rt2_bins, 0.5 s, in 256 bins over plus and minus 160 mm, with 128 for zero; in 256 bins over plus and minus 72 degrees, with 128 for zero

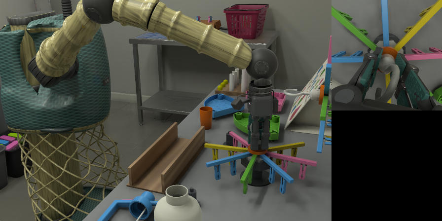R 905 -440 121, 0 -1 -100, -29 96 -1, 27. Camera 966 -1465 615, -30 88 -36, 95 30 -5

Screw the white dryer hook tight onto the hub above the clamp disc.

0 128 129 129 128 128 128 120
